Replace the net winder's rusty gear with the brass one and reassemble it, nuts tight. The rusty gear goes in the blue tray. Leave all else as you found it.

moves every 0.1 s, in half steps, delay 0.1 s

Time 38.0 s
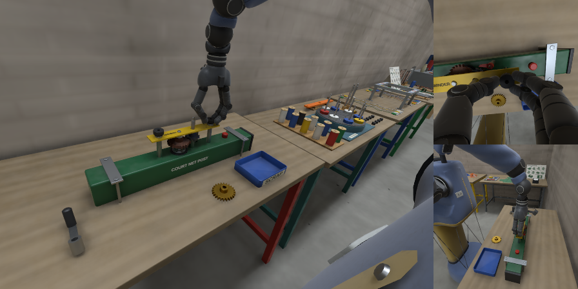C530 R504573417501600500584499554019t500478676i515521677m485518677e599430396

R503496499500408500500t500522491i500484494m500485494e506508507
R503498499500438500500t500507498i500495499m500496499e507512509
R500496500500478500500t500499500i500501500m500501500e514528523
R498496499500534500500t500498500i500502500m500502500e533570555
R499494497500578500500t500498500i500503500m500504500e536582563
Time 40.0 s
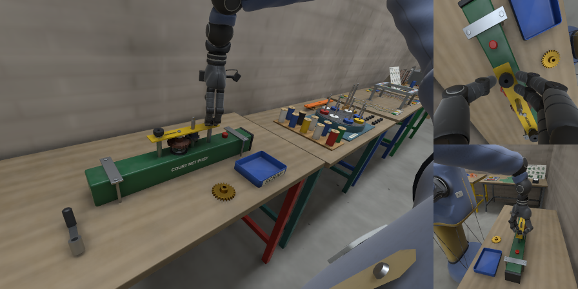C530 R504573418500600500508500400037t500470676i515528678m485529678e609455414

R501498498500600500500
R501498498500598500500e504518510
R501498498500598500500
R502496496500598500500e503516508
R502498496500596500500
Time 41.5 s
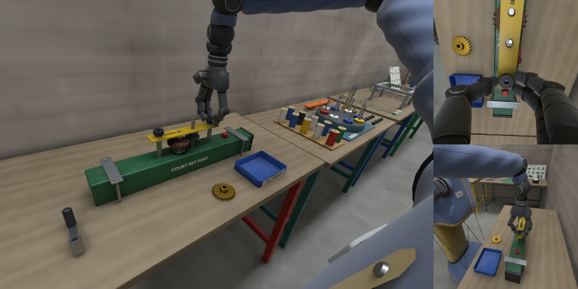C530 R505574418500600500439500580026t500475677i515524678m485523678e611466419

Rt500518492i500487495m500487495
R499496497500492500500t500527488i500480493m500480493
R498496499500460500500t500522491i500484495m500485495
R500496500500424500500t500520492i500486496m500487496e502494496
R500494500500406500500t500518493i500488496m500489496
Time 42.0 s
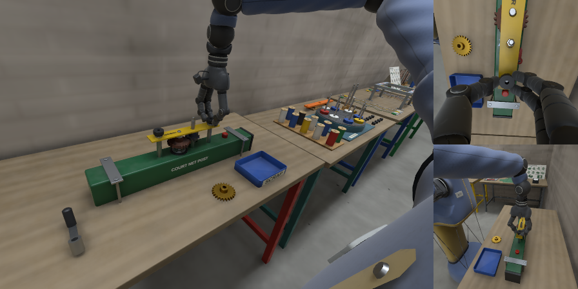C530 R505574418500600500432500574020t500478675i515521677m485519677e611466419

R498494499500402500500e500490496
R498496499501402498500t500517493i500488496m500490496
R498496499503402499500t500517494e496488494
R498496499500402500500t500516494m500490497
R498496499500402500500i500489497e500488494
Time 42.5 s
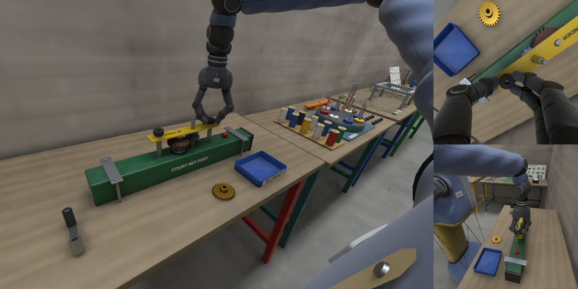C530 R505574418501600500400501496021t500477675i515522677m485519677e611463418

R498496499500402500500m500491497
R497496497500402500500e496486494
R497496497500404500500t500515494
R497496497503402499500
R497496497503400499500e494488493
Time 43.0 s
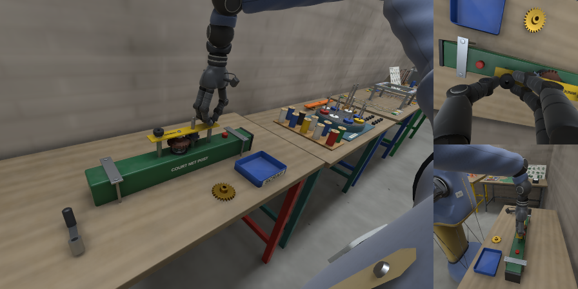C530 R505574418500600500440500420021t500478676i515522677m485520677e610459416

R497496497500400500500
R498496495500398500500e495484491
R498496495500398500500
R498496495501398498500e495482491
R498496495500398500500
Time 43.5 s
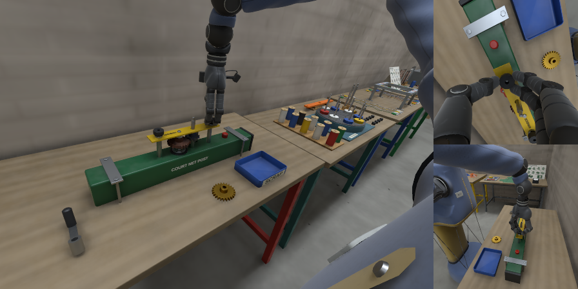C530 R504574418501600500528500404021t500477676i515522677m485519677e609454413

R498496495502398501500e497486492
R500496496502398501500
R500496494500398500500e498484490
R500496496500398500500
R500496496500398500500e498484490
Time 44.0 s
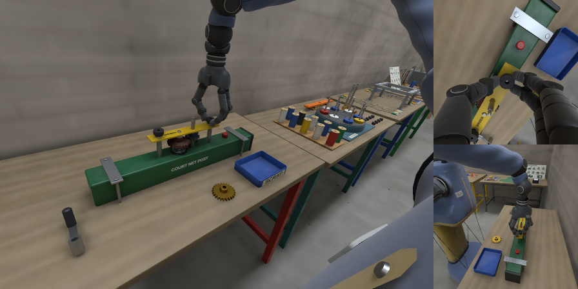C530 R504574418501600500594499465021t500477676i515522677m485519677e607450411

R502496496500398500500
R502496496500400500500e498484490
R502496496500400500500
R502496496500398500500e498484488
R502496496500398500500
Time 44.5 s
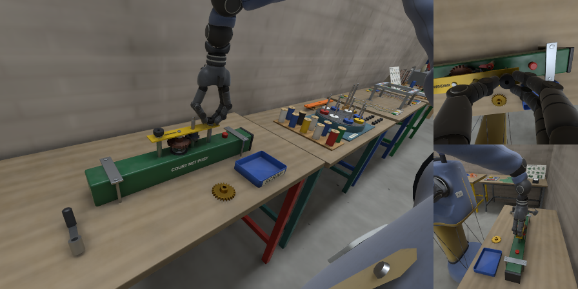C530 R504574417501600500585499553021t500477676i515522677m485520677e605445407

R502496496500402500500t500512496i500491497m500492497
R501496498500430500500t500505499i500496499m500497499
R501496498500468500500t500499500i500501500m500501500e506510507
R499496497500524500500t500498500i500502500m500502500
R499494497500572500500t500497499i500503500m500503500
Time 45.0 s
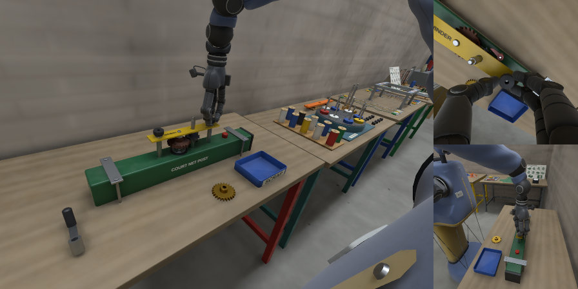C530 R505573417501600500532500595023t500476676i515523678m485520677e605442406

R496494498500598500500t500497500i500504500m500504500e507520514
R497496497500602500500i500503500
R497496497502602501500m500503500
R498498499502602501500t500498500i500501500m500503500e506522516
R498498499500602500500i500501500
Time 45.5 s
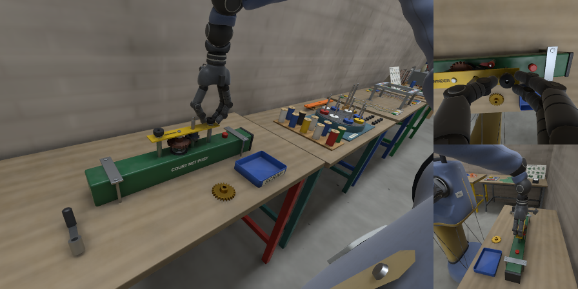C530 R504573417501600500590499543031t500473676i515527678m485525677e607448409

R501498498500600500500t500498500m500502500e505520513
R501498498500600500500i500501500
R500496500500602500500m500501501e506520511
R498496499500602500500
R498496499500602500500e504520512
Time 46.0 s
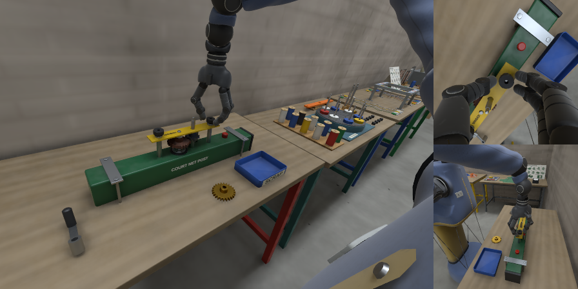C530 R504573418501600500589499454035t500470676i515528678m485528678e608452412

R501498498500602500500
R501498498502602501500e506520511
R501498498500600500500
R501496498500600500500e503518508
R501498498500600500500
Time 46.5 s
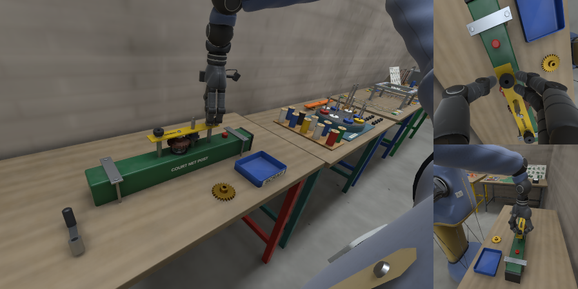C530 R504573418500600500517500401035t500470676i515528678m485528678e610457415

R501496498500598500500e503516508
R502496496500596500500
R502498496500596500500
R502500496500596500500e502518510
R502496496500598500500
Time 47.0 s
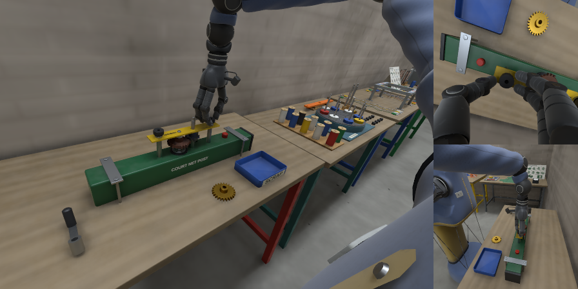C530 R505573418500600500434500425035t500470676i515528678m485528678e611461417

R502496496500598500500e504514506
R500498496500598500500
R500498496500596500500e501516507
R500498496500596500500
R500496496500596500500t500503501i500497501m500495500e503516508
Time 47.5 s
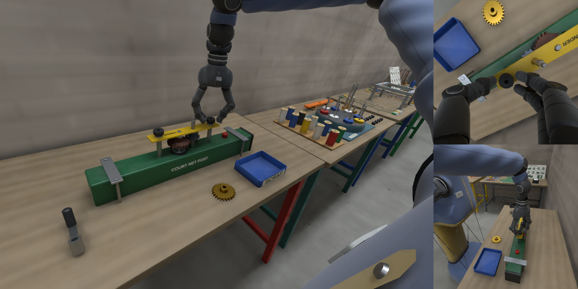C530 R505573418501600500400501504035t500470676i515528678m485528678e611464418

R500498496500598500500t500504501i500496501
R500500496500596500500t500504500i500495500m500494500e501516507
R500502496500568500500t500501500i500498500m500499500
R500498496502530501500t500506498i500495498m500495498
Rt500513496i500491497m500491497
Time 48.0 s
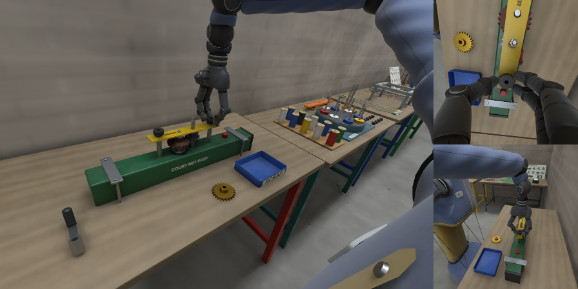C530 R505573418501600500434501575027t500474677i515524678m485523678e611467420

R499496497500500500500t500517494i500487496m500487496
Rt500514495m500490497
Rt500514495m500490497
R499496497500472500500
R501496498500434500500e502494496
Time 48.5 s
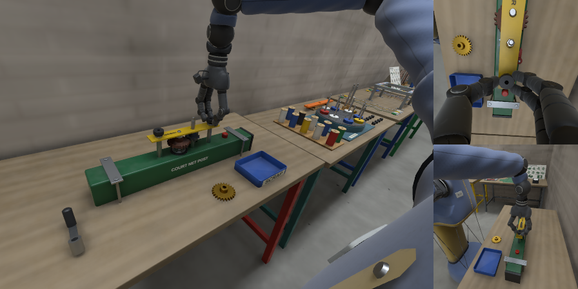C530 R505574418501600500437500577021t500477676i515521678m485519677e611467420

R500496500500410500500t500515494
R500496500500402500500e502492496
R500496500500402500500
R498496499502402501500e498488495
R498496499502402501500
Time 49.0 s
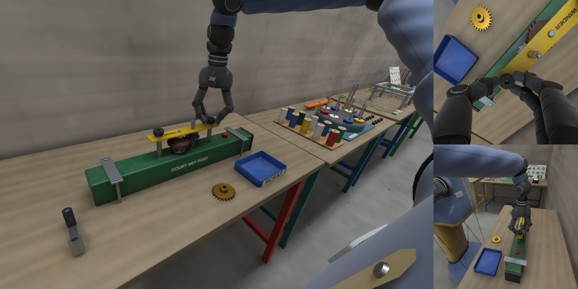C530 R505574418500600500401500513021t500477676i515522678m485519677e611465419

R498496499501404498500
R498496499501404498500e496490494
R498496499500402500500
R498496499500402500500e499486493
R498496499501404498500
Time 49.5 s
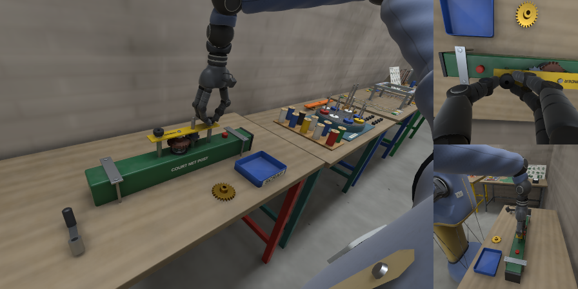C530 R505574418500600500427500431021t500477676i515522678m485519677e611462417

R497496497503404499500
R497496497500402500500e499488493
R499496497500400500500
R499496497500400500500e497486492
R497496497502400501500
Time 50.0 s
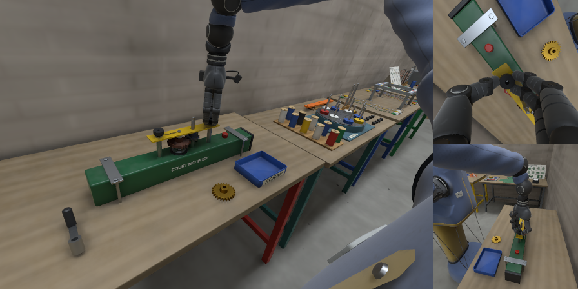C530 R504573418501600500508500400021t500478676i515522678m485520677e609457415

R497496497502400501500e494486493
R499496497502398501500
R500496496501398498500t500513496i500488496e495484491
R500496496501398498500
R500496496500398500500e496484490
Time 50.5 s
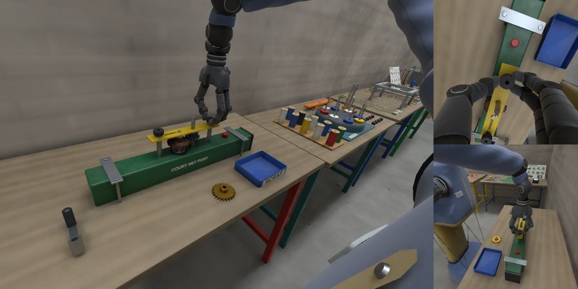C530 R504573418501600500584499446021t500477676i515522678m485520677e608453413

R500496496500398500500
R502496496502398501500t500511496i500490497m500491497
R500496496500398500500t500510496i500491497m500493497e499484491
R502496496500398500500m500493498
R501496498500398500500t500509497i500492498m500494498e496482490
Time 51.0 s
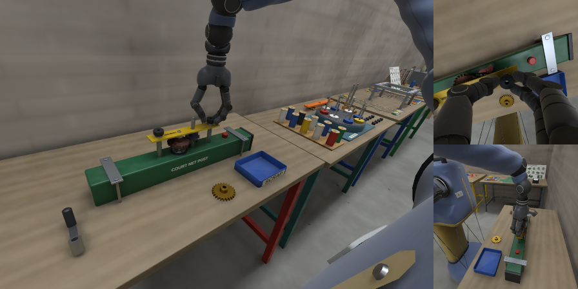C530 R504573417501600500594499535021t500477676i515522678m485520677e607448410

R501496498500398500500t500511496i500491497m500493498
R502496496500398500500m500492497e496484488
R500496496500418500500t500506498i500496499m500496499
R499496497500452500500t500500499i500501500m500501500e505506504
R499496497500502500500t500498500i500502500m500502500
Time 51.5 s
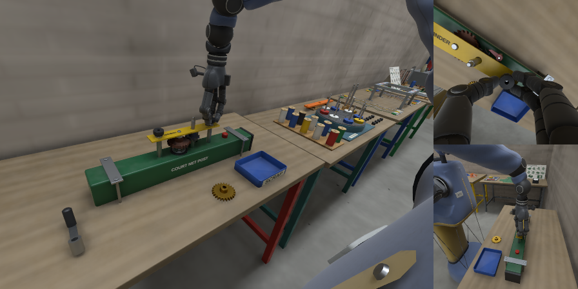C530 R505573417501600500533500594022t500477676i515522678m485520677e605443406

R499496497500556500500t500497500i500503500m500503500
R497496497500590500500t500497500i500504500m500504500
R497496497502600501500t500496500i500505500m500506500
R498498499502602501500m500505500e505522513
R498496499500602500500
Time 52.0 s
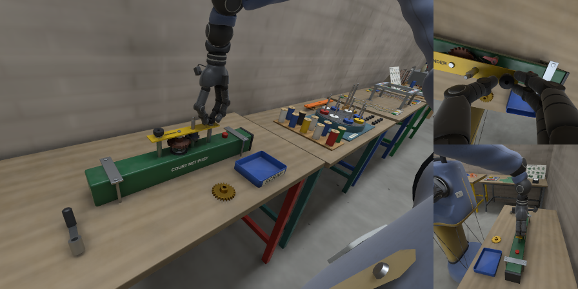C530 R504573417500600500579499562033t500472676i515527678m485526678e607449410

R499496497500602500500e504520512
R498498499500600500500
R500498500500602500500e505520513
R500498500500602500500
R501498498500602500500
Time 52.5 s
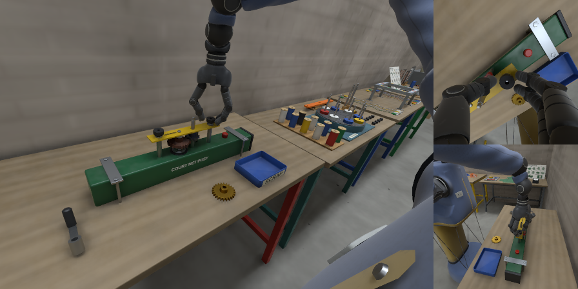C530 R504573418501600500599499483036t500470676i515528678m485528678e608453412

R501498498500602500500e504520510
R500496500502600501500
R501496498502600501500
R501498498500602500500e504520510
R501498498500602500500
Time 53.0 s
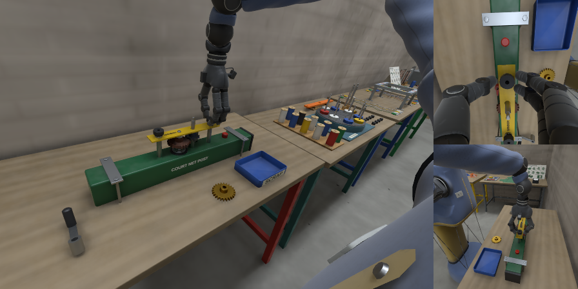C530 R504573418500600500546500411036t500470676i515528678m485528678e610457415

R499496497500600500500e503516508
R502496496500598500500
R502498496500596500500e505518509
R502498496500596500500
R502496496500598500500e505516509
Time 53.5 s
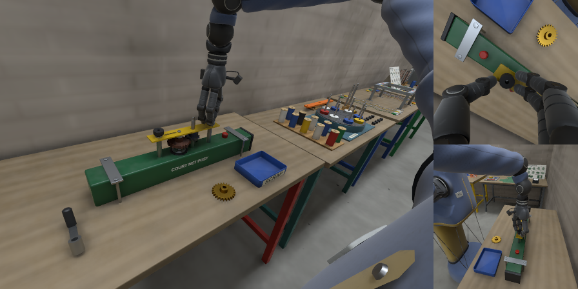C530 R505573418500600500459500409036t500470676i515528678m485528678e610461417

R502498496500598500500
R500498496500598500500e503516508
R500498496500596500500
R502496496500596500500e504514506
R500496496500596500500
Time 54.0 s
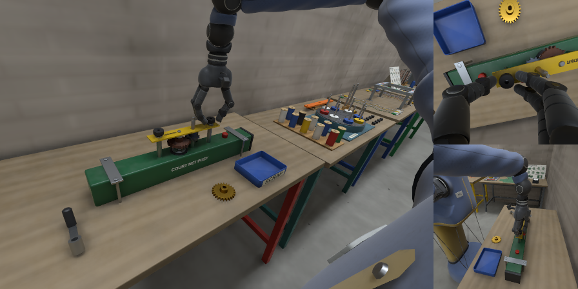C530 R505573418501600500403501475036t500470676i515528678m485528678e611465418

R500496496500596500500i500499500e503516508
R500498496500598500500t500504500i500495500m500495500
R500500496502598501500e504514506
R498500495502582501500t500504500i500495500
R500498496500546500500t500504500i500496500m500496500
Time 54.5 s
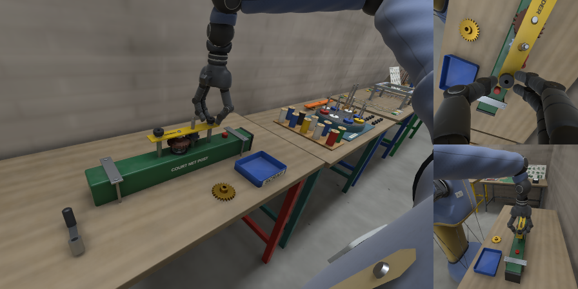C530 R505573418501600500419500559030t500473676i515525678m485525678e611468420

Rt500503499i500497499m500498499
Rt500509497i500494498m500494498
Rt500513495i500490496m500491497
R499496497500484500500t500514495i500489496m500491497
R500496500500448500500t500514495i500488496m500491497e503498499
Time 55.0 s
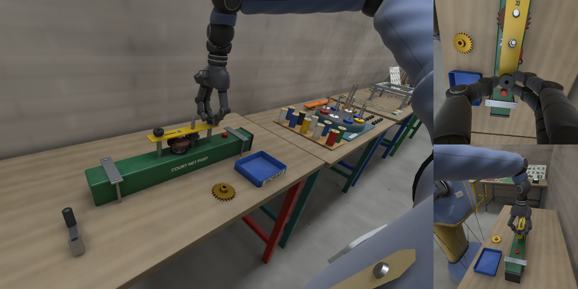C530 R505573418501600500433500574022t500477676i515522678m485520677e611468420

R500496500500418500500t500511497i500491498m500495499
R500496500500406500500t500511496i500491497m500494498e502490494
R500496500500402500500t500514495i500489496m500492497
R498496499502402501500t500515494i500487496m500490497e498490495
R498496499502404501500
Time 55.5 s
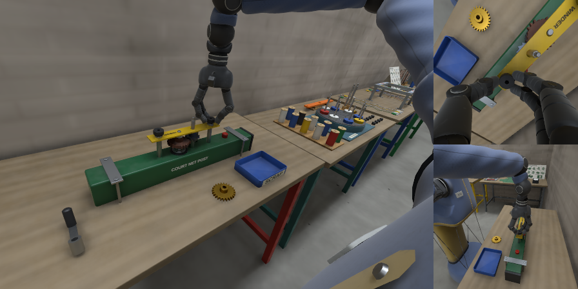C530 R505573418500600500401501515021t500477676i515522678m485520677e612466419

R498496499500404500500t500515494e498488495
R498496499501402498500
R498496499501402498500
R498496499500402500500e498490495
R498496499500402500500
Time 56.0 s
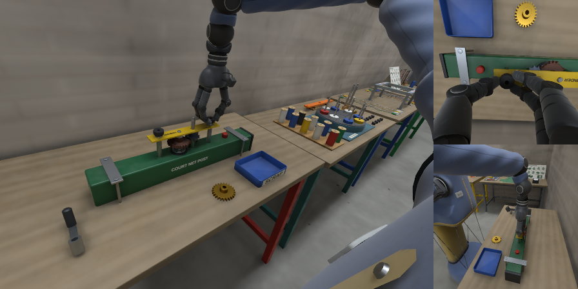C530 R505573418501600500426500433021t500477676i515522678m485520677e611463418

R499496497502402501500
R497496497502400501500e496488494
R497496497501398498500
R497496497501398498500e494484493
R499496497500398500500
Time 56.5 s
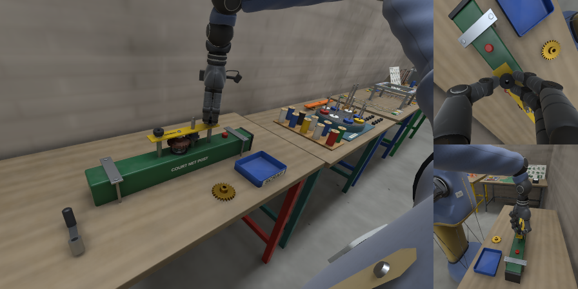C530 R504573418501600500507500400021t500478676i515522678m485520677e610459416

R500496496502398501500e499486491
R500496496502398501500
R500496496500400500500e497486492
R499496497500400500500
R500496496502398501500e497486492
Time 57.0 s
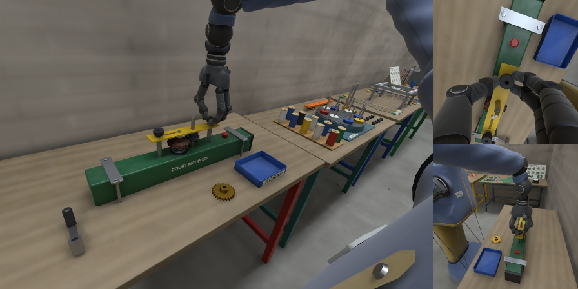C530 R504573418501600500584499445021t500477676i515522678m485520677e609455414

R500496496502398501500
R502496496500398500500e498484490
R502496496500398500500
R502496496500398500500
R501496498500398500500e498486490
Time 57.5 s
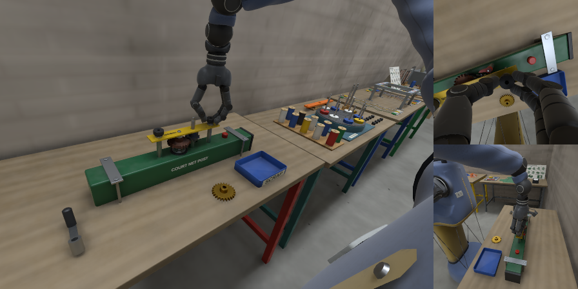C530 R504573417501600500594499534021t500477676i515521678m485520677e607450411

R501496498500398500500
R502496496500398500500e498482488
R501496498500408500500t500510497i500492497m500493498
R501496498500440500500t500502499i500498499m500499499e504502502
R499496497500484500500t500499500i500501500m500501500e510526517
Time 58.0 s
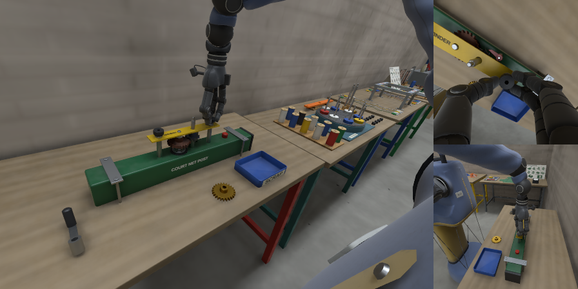C530 R505573417501600500532500595021t500477676i515521678m485519677e606445408

R499498497500540500500t500498500i500502500m500503500
R499498497502582501500t500497500i500503500m500504500
R497496497502600501500t500497500i500504500m500504500
R497496497500602500500t500497499
R498498499500602500500t500499500i500504500m500503500e504522512
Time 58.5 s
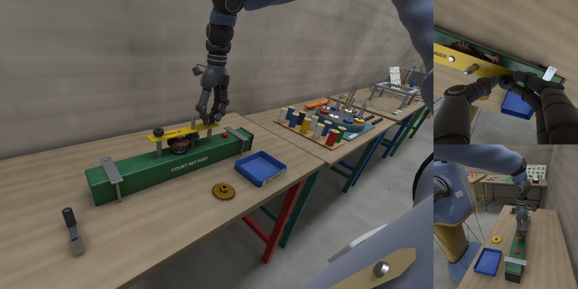C530 R505573418500600500565499576029t500473676i515525678m485524677e608451412

R498498499500602500500t500499500m500503500
R499496497500600500500t500499501m500503501
R499496497500596500500e503512508
R500498500500594500500e500500500
R498498499502598501500
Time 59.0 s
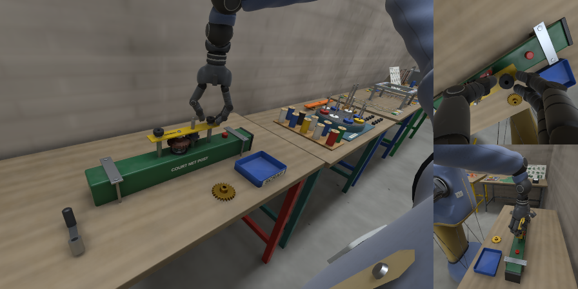C530 R504573418501600500600499496035t500471676i515528678m485528678e609456414

R499498497502600501500e503514508
R500498500500602500500
R500496500500602500500e504518510
R501498498500602500500
R501496498500600500500e505518509
